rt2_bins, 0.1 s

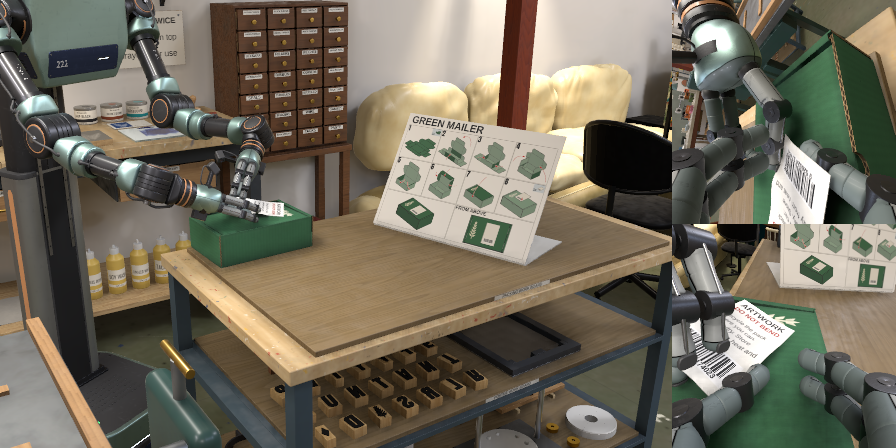R 705 -85 106, 46 78 -43, 89 -41 22, 22, tips 0 -20 145, 12 19 146, -12 19 146. L 645 -51 120, 32 -82 -48, -46 31 -84, 22, tips 0 21 146, 12 -19 147, -12 -19 146. Base. Camera 1658 -1345 636, -47 82 -33, 87 50 0

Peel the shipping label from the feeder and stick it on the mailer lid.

0 128 128 125 128 128 128 212 128 128 128 128 128 128 128 128 128 128 128 128 128 128 128 209 128 128 128 128 128 128 128 128 128 128 128 128
